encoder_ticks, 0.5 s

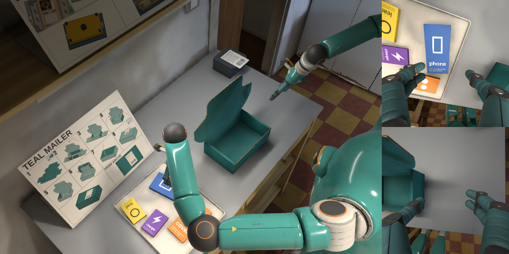R joints 131 87 -119 127 -90 48 -26, 461 -237 983, 35 17 -92, 2 -98 -18, 79, tips 0 -49 145, 12 47 147, -12 47 147. L joints 80 65 -50 87 -94 99 -41, 535 296 952, 0 -1 -100, 18 -98 1, 78, tips 0 48 146, 12 -47 147, -12 -47 147. Torso joints 456. Base. Camera 107 712 2008, 40 -45 -80, -76 -65 -1
3537,3041,694,3487,1020,2600,1753,79,0,-49,145,12,47,147,-12,47,147,2953,2785,1474,3042,975,3174,1584,78,0,48,146,12,-47,147,-12,-47,147,456,0,0,2048

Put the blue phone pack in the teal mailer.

3537,3041,694,3487,1021,2599,1753,80,0,-49,145,12,48,147,-12,48,147,2916,2780,1460,2975,942,3121,1526,86,0,52,146,12,-51,147,-12,-51,147,456,0,0,2048
